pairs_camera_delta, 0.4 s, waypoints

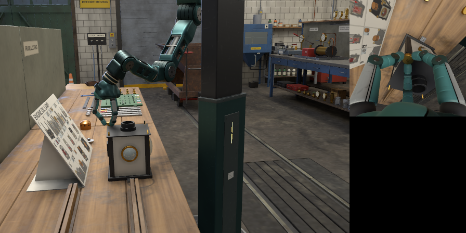R -254 19 1354, 2 97 23, 99 -5 11, 19, tips 0 -17 152, 16 9 151, -16 9 152. Base. Camera 517, -1 -97 -23

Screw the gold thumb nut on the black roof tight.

position x=+0 y=-1 z=-1 rotation rx=+0.8 ry=+47.0 rz=+11.3 grip=-16 thumb thumb_x=+0 thumb_y=+14 thumb_z=-7 index index_x=-16 index_y=-10 index_z=-10 middle middle_x=+17 middle_y=-10 middle_z=-10 | base forward=+0 left=+0 turn_left=+0.0
